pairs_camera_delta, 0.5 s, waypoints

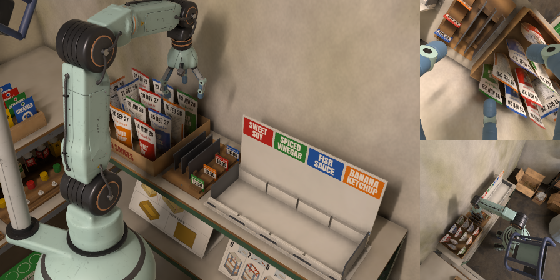R -81 -158 1442, 0 77 64, -86 -32 39, 93, tips 0 -59 147, 45 26 147, -45 26 147. Base. Camera 1146, -1 -77 -64

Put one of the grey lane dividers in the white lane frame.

position x=+49 y=+76 z=+76 rotation rx=-0.2 ry=+6.3 rz=+5.0 grip=-37 thumb thumb_x=+0 thumb_y=+17 thumb_z=+0 index index_x=-17 index_y=-9 index_z=+0 middle middle_x=+17 middle_y=-9 middle_z=+0 | base forward=+0 left=+0 turn_left=+0.0
